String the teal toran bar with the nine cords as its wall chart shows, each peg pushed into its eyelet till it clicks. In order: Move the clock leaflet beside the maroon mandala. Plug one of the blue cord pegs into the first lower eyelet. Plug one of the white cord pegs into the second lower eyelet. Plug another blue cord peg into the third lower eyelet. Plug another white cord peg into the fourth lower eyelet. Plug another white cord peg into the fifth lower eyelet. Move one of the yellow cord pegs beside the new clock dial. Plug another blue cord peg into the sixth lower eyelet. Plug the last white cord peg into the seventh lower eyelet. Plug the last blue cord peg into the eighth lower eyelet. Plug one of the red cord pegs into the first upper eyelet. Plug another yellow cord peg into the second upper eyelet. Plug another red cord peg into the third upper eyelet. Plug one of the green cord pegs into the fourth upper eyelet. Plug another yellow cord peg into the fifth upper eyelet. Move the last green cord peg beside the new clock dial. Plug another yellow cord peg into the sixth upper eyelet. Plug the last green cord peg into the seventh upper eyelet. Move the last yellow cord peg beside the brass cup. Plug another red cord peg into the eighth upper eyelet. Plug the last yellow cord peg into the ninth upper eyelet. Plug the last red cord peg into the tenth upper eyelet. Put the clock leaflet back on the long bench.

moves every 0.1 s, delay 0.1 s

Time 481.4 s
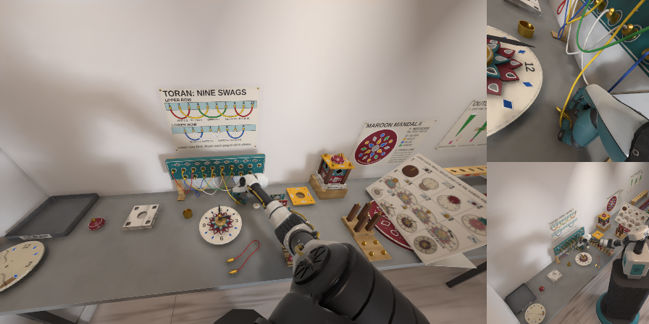C535 R496675403496600497419499558011t518528607i518566608m506543574r490540566l479539559e541613317 E455535

hold
Rr500500501
Rl500501501
hold
hold
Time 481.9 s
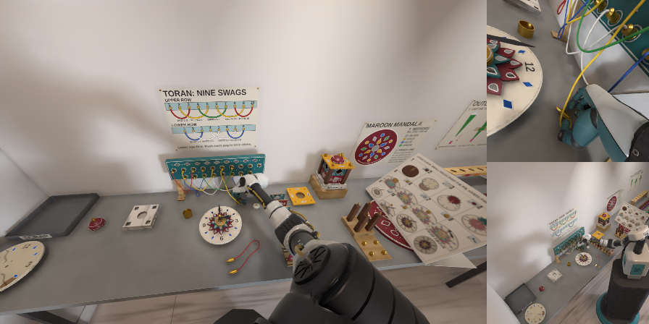C535 R496675403496600497419499558011t518528607i518566608m506543574r490540566l479539560e541613317 E455535

hold
hold
hold
R500500497503500496500
R500498497508500492500l500499500
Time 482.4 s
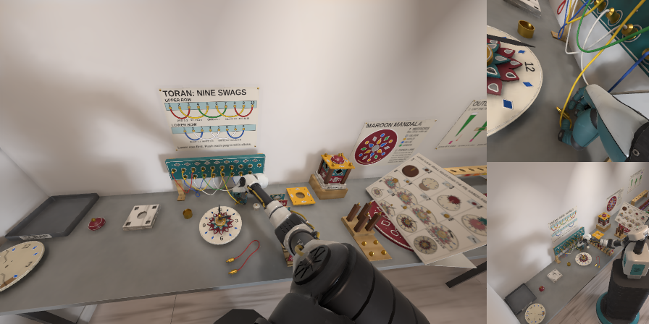C535 R496675403497600497419499558011t518528607i518566608m506543574r490540567l479540560e541613317 E455535

R500498497513500489500
R499497498516501489500
R499498497516500489500r500500499
R499498497515500490500
R499500498511500492500
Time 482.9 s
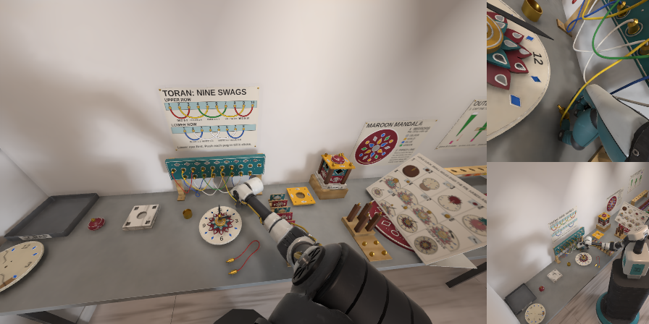C536 R497675403514597519419500558011t518528607i518566608m506543574r490540566l479539560e542620309 E455535

R499501499
R500501500502500498500
R500500499
hold
R499499498
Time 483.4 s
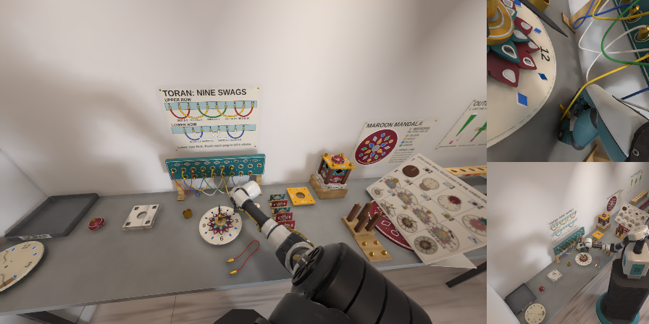C536 R497676403520595526419501559011t518528607i518566608m506543574r490540566l479539560e540622305 E455535

hold
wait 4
R500498499t500505500i500495500
hold
Ri500495500
Ri501495500
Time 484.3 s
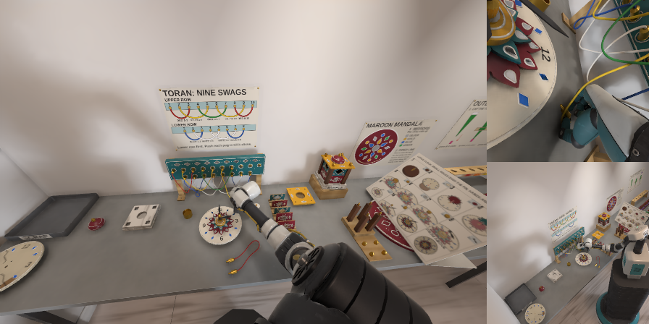C536 R497676403520595526419501559006t518532607i518562608m506543574r490540566l479539560e540622305 E455535

Rt500501500i501495500
Rt500502500i501495500
Rt500500499i500498499
Rt501505497i501495497m500500498r500500498l500501498
Rt501509495i501491495m500500497r500500497l501500497
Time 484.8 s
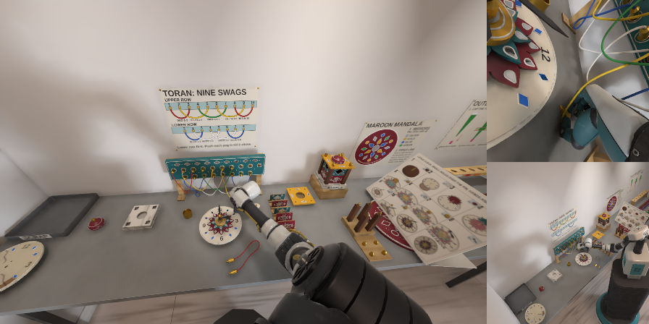C536 R497676403520595526419501559003t517532607i519558608m506543574r490540566l479539560e540622305 E455535

Rt501510495i502491495m500500497l501500497
Rm500500497r500500497l501501497
Ri502490495m500500497r500500497l501500497
R500497499501502500500m500500497l500500498
R501495498501506500500m500500497r500500497l500500498
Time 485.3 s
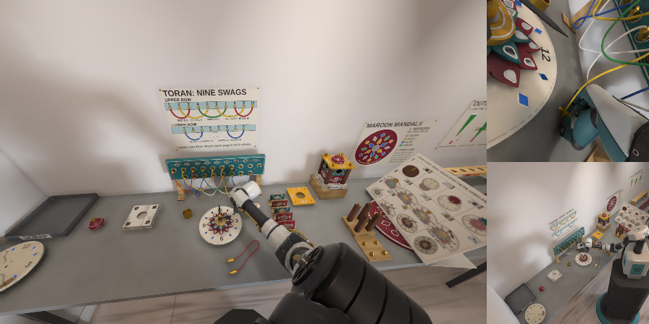C536 R497676403520595526419501559001t517534606i519557608m506543569r490540561l479539555e540622305 E455535

R501492496500512500500
R502491495498520498500t501510495m500500497r500501497l500501498
R503491494496528497500
R503491493495536496500m500500497l500501498
R504492493494540496500
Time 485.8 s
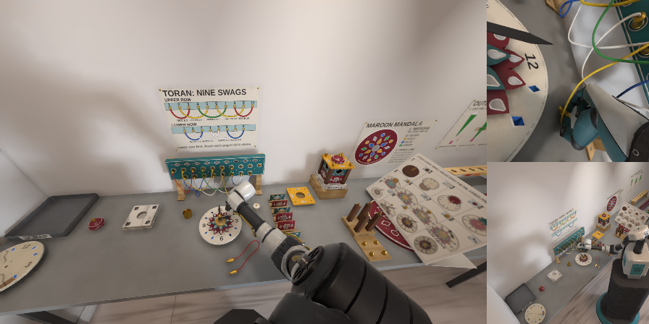C536 R499673401528595516440504580001t517534607i519557608m506543565r490541558l479540552e537624304 E455535

R503494493493542496500m500501498r500501499l500501499
R503495493493542497500
R502495492493542498500
R502492492495539498500m500501500r499501499
R501487492497532499500
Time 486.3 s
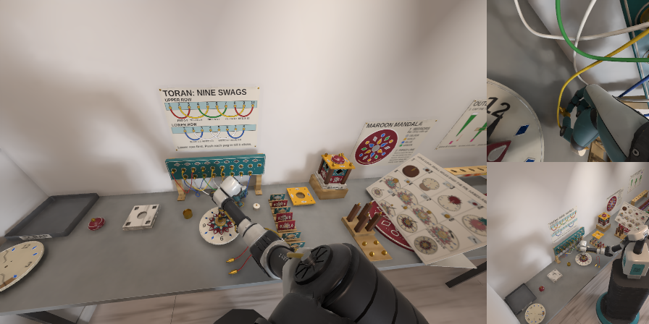C536 R501671397531594484503516599002t517534607i519557608m506544563r490542557l478541551e521622307 E455535

R499481492499523500500
R498475490500512502500
R496470490501502504500
R496465490502493506500
R495465491501488507500
